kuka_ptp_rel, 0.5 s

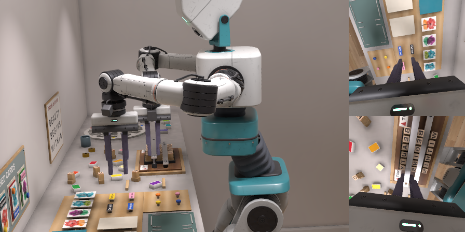R joints 97 9 -97 113 94 -82 4, 310 25 889, 0 0 -100, -99 -15 0, 18. L joints 127 81 -121 119 -82 93 -44, 359 380 942, 0 0 -100, 99 15 0, 31. Torso joints 327. Base. Camera 24 1797 1422, 11 -97 -22, -99 -11 -4

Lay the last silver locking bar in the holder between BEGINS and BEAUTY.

R: PTP_REL {A1 -1.85, A2 -0.28, A3 -1.90, A4 -0.12, A5 -2.53, A6 1.35, A7 0.34}
R: GRIP(9.3)
